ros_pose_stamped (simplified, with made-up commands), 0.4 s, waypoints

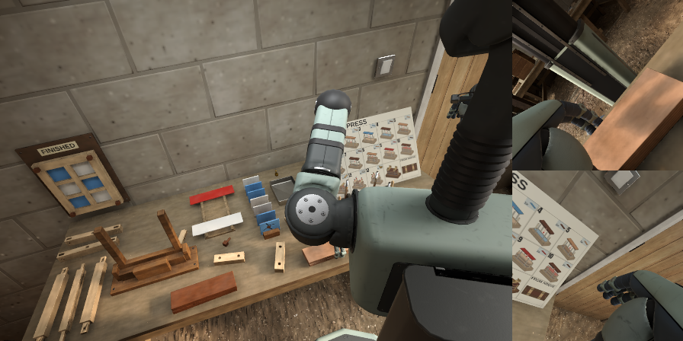R 578 -209 326, 1 0 -100, 100 0 1, 81, tips 13 -10 103, 18 89 104, 3 90 105, -11 90 102. L 268 151 24, 0 -1 -100, 88 48 0, 58, tips 12 -4 104, 20 -75 105, 5 -74 105, -9 -34 56. Base. Camera -283 197 779, 75 25 -61, 23 -97 -12
right_pose: {position: {x: 0.5783, y: -0.2086, z: 0.3262}, orientation: {x: 0.707, y: 0.707, z: 0.002, w: 0.003}}
right_gripper: {position: 0.0806}
right_thumb: {thumb_x: 0.0125, thumb_y: -0.0103, thumb_z: 0.1033}
right_index: {index_x: 0.0178, index_y: 0.0890, index_z: 0.1043}
right_middle: {middle_x: 0.0033, middle_y: 0.0896, middle_z: 0.1053}
right_ring: {ring_x: -0.0106, ring_y: 0.0899, ring_z: 0.1022}
left_pose: {position: {x: 0.2677, y: 0.1508, z: 0.0238}, orientation: {x: 0.510, y: 0.860, z: -0.003, w: 0.001}}
left_gripper: {position: 0.0580}
left_thumb: {thumb_x: 0.0124, thumb_y: -0.0038, thumb_z: 0.1040}
left_index: {index_x: 0.0201, index_y: -0.0752, index_z: 0.1050}
left_middle: {middle_x: 0.0054, middle_y: -0.0738, middle_z: 0.1050}
left_ring: {ring_x: -0.0085, ring_y: -0.0336, ring_z: 0.0555}
base: {forward: 0.0000, left: 0.0000, turn_left: 0.000}

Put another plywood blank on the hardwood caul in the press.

right_pose: {position: {x: 0.5785, y: -0.2086, z: 0.3261}, orientation: {x: 0.707, y: 0.707, z: 0.001, w: 0.003}}
left_pose: {position: {x: 0.2676, y: 0.1509, z: 0.0239}, orientation: {x: 0.510, y: 0.860, z: -0.003, w: 0.001}}
left_gripper: {position: 0.0361}
left_thumb: {thumb_x: 0.0134, thumb_y: -0.0207, thumb_z: 0.1037}
left_index: {index_x: 0.0192, index_y: -0.0654, index_z: 0.1052}
left_middle: {middle_x: 0.0054, middle_y: -0.0652, middle_z: 0.1043}
left_ring: {ring_x: -0.0085, ring_y: -0.0336, ring_z: 0.0535}
